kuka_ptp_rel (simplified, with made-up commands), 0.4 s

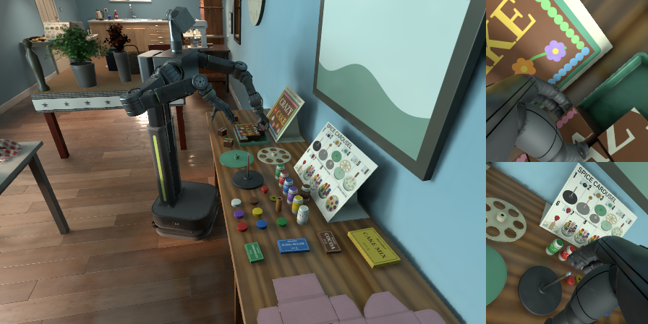R joints 126 104 -114 134 -108 72 -148, 392 -379 288, 0 0 -100, 100 0 0, 81, tips 13 -10 103, 18 89 104, 3 90 105, -11 90 102, -24 88 86. L joints 77 20 -107 82 56 -67 94, 548 60 49, -24 -8 -97, -92 -31 25, 35, tips 13 -15 104, 20 -63 105, 5 -63 105, -8 -35 48, -18 -35 43. Torso joints 775. Base. Camera 671 -1563 806, -12 84 -53, 99 16 2

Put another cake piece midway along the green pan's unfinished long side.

L: GRIP(20.7)
L: SET_thumb({thumb_x -1.2, thumb_y -0.3, thumb_z 0.0})
L: SET_ring({ring_x 0.3, ring_y -1.2, ring_z -0.5})
